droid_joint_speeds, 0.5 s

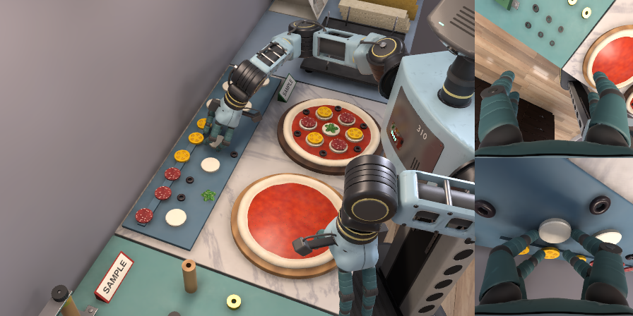R joints 60 61 -58 115 59 -87 -33, 521 -267 33, 41 -6 -91, 15 99 0, 45, tips 18 -29 131, 19 32 131, -19 22 130, -19 -22 130. L joints -10 135 28 96 -44 95 -66, 417 318 266, 0 0 -100, 0 -100 0, 112, tips 19 66 131, 19 -66 131, -19 -66 131, -19 66 131. Torso joints 616. Base. Camera 676 659 964, -16 -66 -73, -98 22 2

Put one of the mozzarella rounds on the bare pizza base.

[0.07, 0.00, 0.04, 0.01, 0.06, -0.08, -0.02, 0.75, -0.001, 0.004, 0.001, 0.000, -0.005, -0.001, 0.000, -0.006, 0.000, 0.000, 0.006, 0.000, 0.01, -0.01, 0.00, 0.01, 0.00, 0.00, 0.00, 0.00, 0.000, 0.000, 0.000, 0.000, 0.000, 0.000, 0.000, 0.000, 0.000, 0.000, 0.000, 0.000, 0.000, 0.000, 0.000, 0.000]
